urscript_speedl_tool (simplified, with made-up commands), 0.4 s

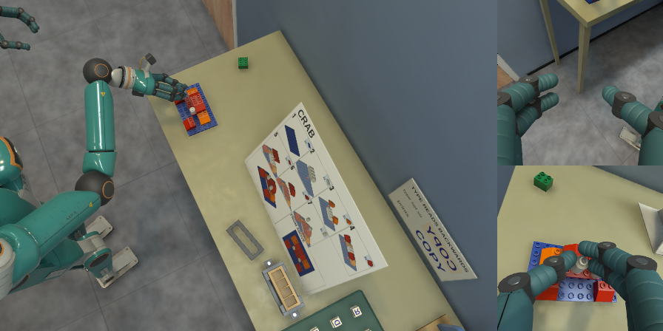R -193 1031 575, 81 57 13, 41 -39 -83, 5, tips 0 -12 145, 12 6 144, -12 14 147. L -631 977 714, 76 64 -15, -20 1 -98, 45, tips 0 32 145, 12 -31 146, -12 -31 147. Base. Camera 1130, 0 95 31, 100 0 0

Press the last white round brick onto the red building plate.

right: speedl(in_tool([-0.010, -0.008, 0.010, -0.01, -0.01, 0.00]), a=5)
right: rq_move(255)
right: set_thumb([0.000, 0.000, 0.000])
right: set_index([0.000, 0.000, 0.000])
right: set_middle([0.000, 0.000, 0.000])
left: speedl(in_tool([0.000, 0.000, 0.000, 0.00, 0.00, 0.00]), a=5)
left: rq_move(164)
left: set_thumb([0.000, 0.000, 0.000])
left: set_index([0.000, 0.000, 0.000])
left: set_middle([0.000, 0.000, 0.000])
set_base([0.000, 0.000, 0.000])
